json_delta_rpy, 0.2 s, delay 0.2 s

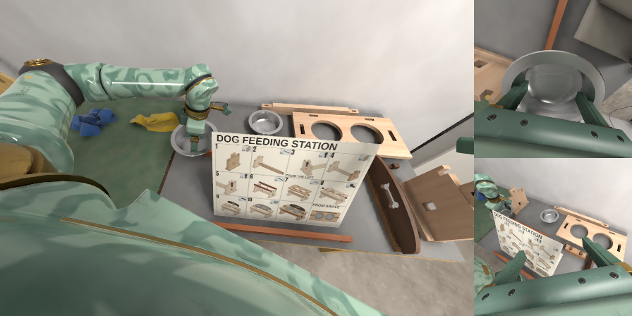R 412 -220 421, 47 59 -66, 84 -52 13, 110. L 375 306 151, -11 23 -97, -89 -46 -1, 92. Base. Camera 124 30 574, 48 23 -84, 43 -90 0

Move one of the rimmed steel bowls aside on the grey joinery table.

{"left": {"position": {"x": -32.0, "y": -3.7, "z": -27.7}, "rotation": {"roll": 0.1, "pitch": -0.4, "yaw": 6.6}, "grip": 0.88}}
